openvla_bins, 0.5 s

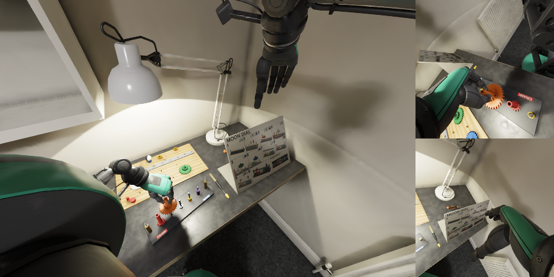R 149 -117 378, 2 78 62, 47 -55 69, 96, tips 15 -12 123, 21 106 124, 4 106 125, -13 107 122, -28 104 102. L -166 246 545, 3 78 62, -100 4 -1, 1, tips 15 -36 125, 16 -59 125, 7 -45 66, -10 -42 58, -22 -40 53. Base. Camera 671, -2 -78 -62

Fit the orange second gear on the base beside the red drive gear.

128 128 128 128 128 128 255 128 128 128 128 128 128 128 128 128 128 128 128 128 128 128 128 135 132 131 118 114 0 128 128 128 128 128 128 128 128 128 128 128 128 128 128 128 128 128 128
